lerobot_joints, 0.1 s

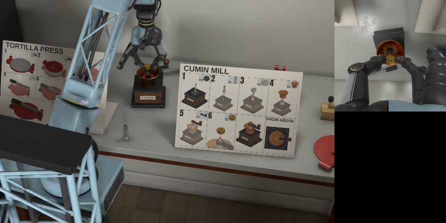R joints 21 29 28 105 -17 50 -83, 700 0 164, 1 0 -100, -12 99 0, 20, tips 0 -22 175, 30 102 173, 0 21 177, -30 102 173. Torso joints 528. Camera -782 -582 1237, 73 25 -63, 32 -95 0
{"j1.pos": 21.4, "j2.pos": 29.2, "j3.pos": 27.6, "j4.pos": 104.6, "j5.pos": -17.0, "j6.pos": 49.8, "j7.pos": -82.5, "grip.pos": 13, "thumb_x.pos": 0.0, "thumb_y.pos": -22.4, "thumb_z.pos": 174.5, "index_x.pos": 30.3, "index_y.pos": 101.7, "index_z.pos": 173.4, "middle_x.pos": 0.0, "middle_y.pos": 20.6, "middle_z.pos": 176.9, "ring_x.pos": -30.3, "ring_y.pos": 101.7, "ring_z.pos": 173.4, "t1.pos": 527.7}

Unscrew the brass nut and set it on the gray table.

{"j1.pos": 22.3, "j2.pos": 29.5, "j3.pos": 28.6, "j4.pos": 104.5, "j5.pos": -17.5, "j6.pos": 50.1, "j7.pos": -86.5, "grip.pos": 3, "thumb_x.pos": 0.0, "thumb_y.pos": 10.2, "thumb_z.pos": 157.8, "index_x.pos": 30.3, "index_y.pos": 97.7, "index_z.pos": 175.4, "middle_x.pos": 0.0, "middle_y.pos": -28.4, "middle_z.pos": 147.0, "ring_x.pos": -30.3, "ring_y.pos": 97.7, "ring_z.pos": 175.4, "t1.pos": 527.9}
